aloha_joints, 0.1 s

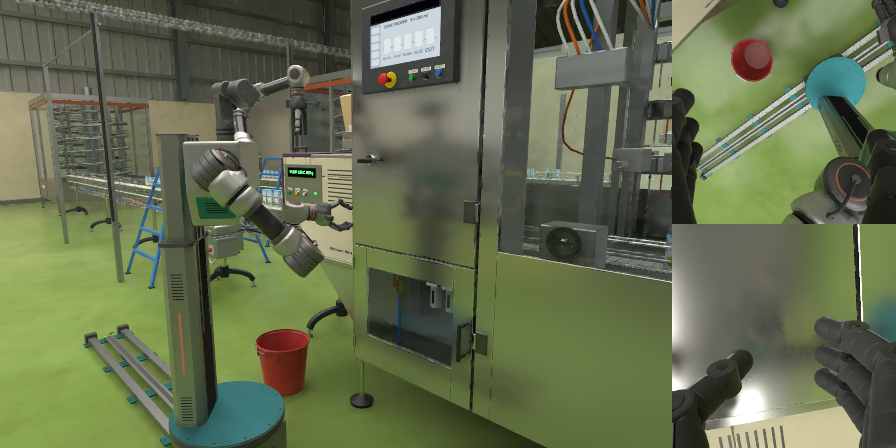R joints 44 1 -95 109 -36 -83 -101, 479 178 975, 89 42 -15, -13 -6 -99, 47, tips 0 -34 145, 23 32 147, 0 31 147, -23 31 147. L joints 25 137 3 106 -38 105 -77, 276 397 1320, 0 0 -100, 0 -100 0, 126, tips 0 76 145, 23 -74 147, 0 -74 147, -23 -74 147. Torso joints 667. Base. Camera 429 -1579 1248, 0 99 -17, 100 0 -2
[0.442, 2.388, 0.048, 1.852, -0.664, 1.829, -1.337, 1.00, 0.000, 0.076, 0.145, 0.023, -0.074, 0.147, 0.000, -0.074, 0.147, -0.023, -0.074, 0.147, 0.768, 0.014, -1.659, 1.900, -0.621, -1.443, -1.762, 0.38, 0.000, -0.034, 0.145, 0.023, 0.032, 0.147, 0.000, 0.031, 0.147, -0.023, 0.031, 0.147, 0.667, 0.000, 0.000, 0.000]

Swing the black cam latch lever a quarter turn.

[0.445, 2.387, 0.047, 1.852, -0.666, 1.831, -1.338, 1.00, 0.000, 0.076, 0.145, 0.023, -0.074, 0.147, 0.000, -0.074, 0.147, -0.023, -0.074, 0.147, 0.768, 0.012, -1.660, 1.900, -0.621, -1.444, -1.763, 0.38, 0.000, -0.033, 0.145, 0.023, 0.032, 0.147, 0.000, 0.032, 0.147, -0.023, 0.032, 0.147, 0.667, 0.033, -0.038, 0.077]
